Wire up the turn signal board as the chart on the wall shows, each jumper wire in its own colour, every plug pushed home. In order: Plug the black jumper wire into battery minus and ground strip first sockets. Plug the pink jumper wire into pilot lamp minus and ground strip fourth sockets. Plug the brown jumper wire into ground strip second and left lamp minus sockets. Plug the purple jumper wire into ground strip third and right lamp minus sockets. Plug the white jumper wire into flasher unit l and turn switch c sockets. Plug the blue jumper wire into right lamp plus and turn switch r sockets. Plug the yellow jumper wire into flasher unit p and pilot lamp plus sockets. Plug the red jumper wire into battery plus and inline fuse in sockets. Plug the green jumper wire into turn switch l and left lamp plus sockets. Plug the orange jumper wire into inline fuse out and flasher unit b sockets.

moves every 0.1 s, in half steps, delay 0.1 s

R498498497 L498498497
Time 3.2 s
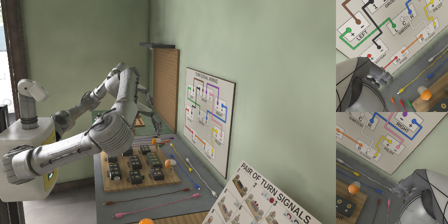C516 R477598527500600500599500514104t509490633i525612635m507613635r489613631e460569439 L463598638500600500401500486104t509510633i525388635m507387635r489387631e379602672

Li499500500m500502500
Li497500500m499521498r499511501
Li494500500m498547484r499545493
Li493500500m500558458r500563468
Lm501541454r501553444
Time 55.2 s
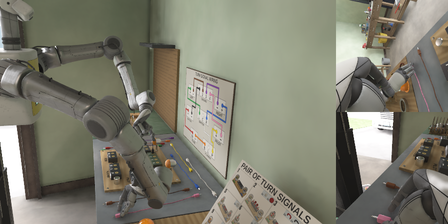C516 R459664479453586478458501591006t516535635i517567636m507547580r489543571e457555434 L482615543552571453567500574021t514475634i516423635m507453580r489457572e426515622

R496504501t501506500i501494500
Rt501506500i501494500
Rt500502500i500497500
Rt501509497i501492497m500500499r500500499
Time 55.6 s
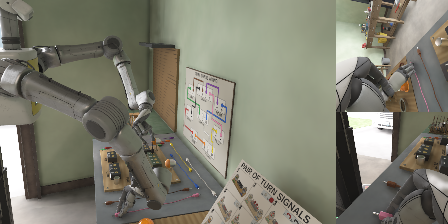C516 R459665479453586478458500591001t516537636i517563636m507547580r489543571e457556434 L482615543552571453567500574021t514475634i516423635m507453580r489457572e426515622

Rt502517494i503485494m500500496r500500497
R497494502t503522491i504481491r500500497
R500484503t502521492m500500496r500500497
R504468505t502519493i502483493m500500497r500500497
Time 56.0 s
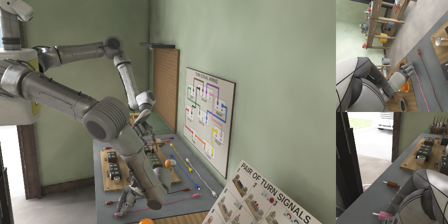C516 R459664479453586478458500591000t517540634i519562635m507547576r489543568e457555433 L482615543552571453567500574021t514475634i516423635m507453580r489457572e426515622

R506454505t501512496i499488496m500500497r500500497
R514438509502500499500t501509497i499490497m500500497r500500497 L497498500
R527428513504500495500m500500497r500501497 L498498497i500501500
R541426519505498494500m500500497r500501497 L498498494t501497500i500504500
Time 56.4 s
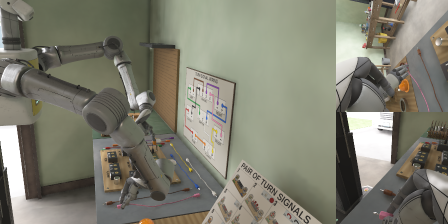C516 R463652481455587479458500591000t517539634i517562636m507547572r489544564e458546431 L482615543552571453567500574021t514475634i516423635m507453580r489457572e426515622

R552426524506496491500m500500497r500501497 L500500493
R561424529506494488500m500500497 L501500492i500504500
R570424531507492485500m500501497r500501498 L500500490t501497501
R574424533507492485500e516468533 L499498488t500497500i500504499r500500499
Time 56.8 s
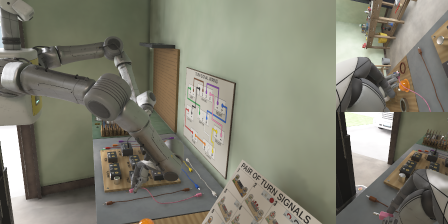C516 R476637486463591482454499589000t517539634i517562636m507548569r489545561e459537433 L483615541552571453567500574015t515472634i517428635m507453580r489457572e427516621

R574424533508494487500e516468535 L499500488t500501500i500501500r500500499
R574426533508494487500 L501500487t500501500i500499500r501500500
R574426533508492484500t502511497r500501500 L501500487t500493499i500506499m500500499r500500499
R574426533508492484500 L501500487t500500501i499500500m499500500r500500501
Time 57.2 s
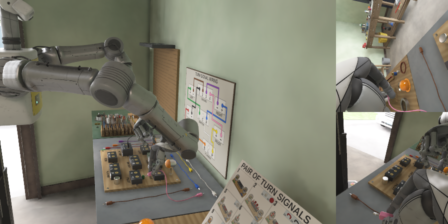C516 R493622493474595486450499586000t517539634i517562636m507548568r489546560e462530439 L484615538552571453567500574013t515470634i517429635m507453580r490457571e428517619

R574426533508494484500 L502500489t500497500i500503500r499500500
R572426534509494486500 L502500489t500503501i500497501m500500501r500500501
R572426534509492486500 L500498490500502500500t500501500
R572426534509492486500t501513496i502487496 L499500488
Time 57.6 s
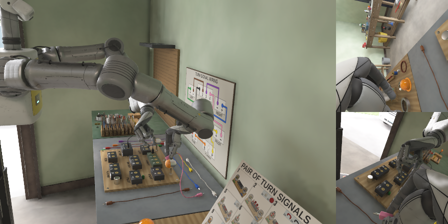C516 R509607499484598491445498584000t517539634i517562636m507548568r489546561e464527447 L484616535552571452568500574012t515470634i517429635m507453580r489457571e428517617

R571426532508494484500t502515495i503485494 L501500487
R557426527508494484500t502517494i503483493 L501500487
R541424525509492486500t502519493i503481492 L502498489
R514420519509492486500t502521492i503480492 L501500487
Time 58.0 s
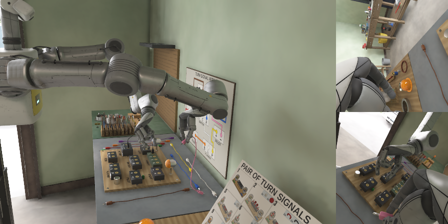C516 R523592505495600498441499581000t517539634i517561635m507548568r489546561e466526456 L485616532551571452568500573013t515470634i517429636m507453580r489457571e429518614

R489420513508494487500t502515495i503486495 L499500486
R461416504508496487500t501510497i501491497r500500499e482424456 L498500487
R440416499507496490500t501510497 L498498487
R426418497508494491500t502512497i502488496 L501498487
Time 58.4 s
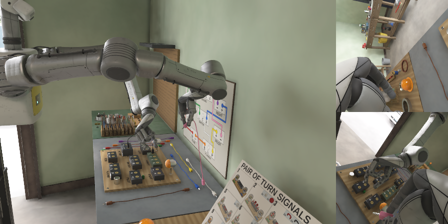C516 R518575507504600503438500578000t517539634i517562636m507548568r489546560e461510446 L486617529551571452568500573013t515470634i517429636m507453580r489457571e430519612

R422428498508494491500t502514496i503486495 L501500487
R422438498510494490500t502516495i503484494 L502500489499502498500
R423448497508494491500t502518494i502482493 L500500490
R423458497510494493500t502520493i502480492 L500500490e506502478
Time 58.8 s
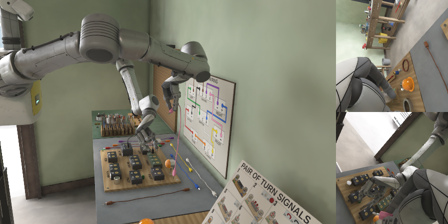C516 R503562507512599510434500575000t517539635i517562636m507548568r489546560e452499431 L487617526551571451569500573013t515470634i517429636m507453580r489457571e431520610

R426468497510496493500t503521492i504479491 L501500492e506502478
R433476497508496494500t503520492 L501498492e505506484
R446480497506496495500t502520492 L500498493
R460486500503496498500t503520493
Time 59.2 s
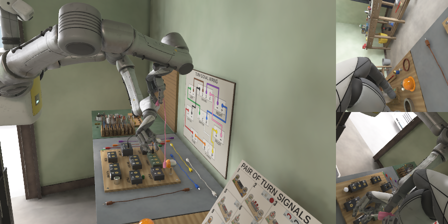C516 R490557506517597515432500573000t517540634i524561636m507548568r489546560e444496421 L487617524551571451569500573013t515470634i517429636m507453580r489457571e432520608

R474490502502498499500t503517494i497482492 L497500500
R484494502t503511497i495487495
Rt503509497i495490496
Rt504510497i498490497
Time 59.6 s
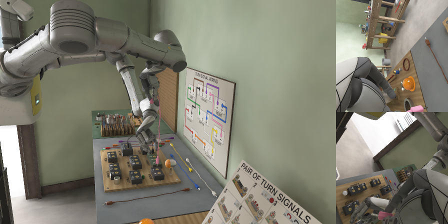C516 R487556506517597516432500573000t517539635i518562635m507548568r489546560e442495419 L488617524551571451569500573013t515470634i517429636m507453580r489457571e432520607

Rt504511497i501491497
Rt504511497
Rt504510497
Rt504510497i501490497 L497496502
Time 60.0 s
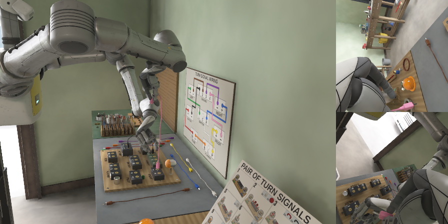C516 R487556506517597516432500573000t517539635i517562636m507548568r489546560e442495419 L488617524551571451569500573013t515470634i517429636m507453580r489457571e432520607

R495498504t504510497
Rt504510497
R497498502t504510497
R497498502502500499500t504510497
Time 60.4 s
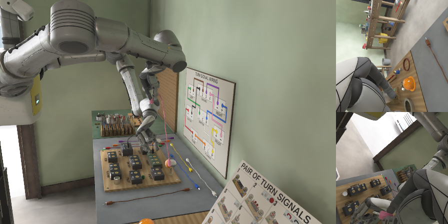C516 R487556506517597516432500573000t517539635i517563636m507548568r489546560e442495419 L488617524551571451569500573013t515470634i517429636m507453580r489457571e432520608

Rt504510497
Rt504510497
Rt504510497
Rt504510497
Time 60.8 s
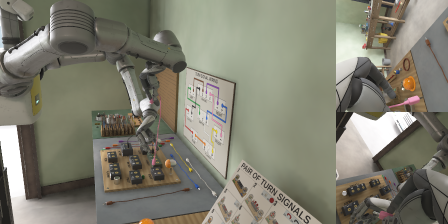C516 R487556506517597517431499573000t517539635i517563636m507548568r489546560e442496419 L488617524551571451569500573013t515470634i517429636m507453580r489457571e432520607

Rt504510497
Rt504509497
Rt504509497
Rt504509497
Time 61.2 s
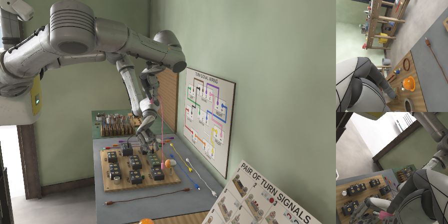C516 R487556506517597517432499573000t517539634i517563636m507548568r489546560e442496419 L488617524551571451569500573013t515470634i517429636m507453580r489457571e432520607

Rt504510497
Rt504510497
Rt504509497
Rt504509497
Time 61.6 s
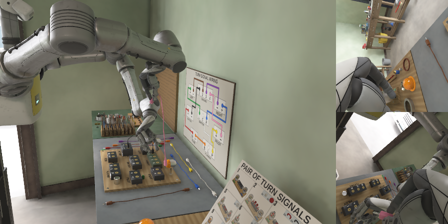C516 R487556506517597517432499573000t517539634i517563636m507548568r489546560e442496419 L488617524551571451569500573013t515470634i517429636m507453580r489457571e432520607

Rt504509497i502489496
Rt504509498
Rt504510498
Rt503510498i501490497
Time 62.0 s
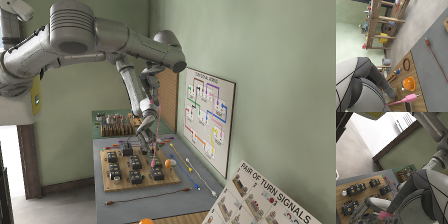C516 R487556506517597517432499573000t516538635i517562635m507548568r489546560e442496419 L488617524551571451569500573013t515470634i517429636m507453580r489457571e432520607

Rt504511497
Rt504511497
Rt504510497
Rt504510497
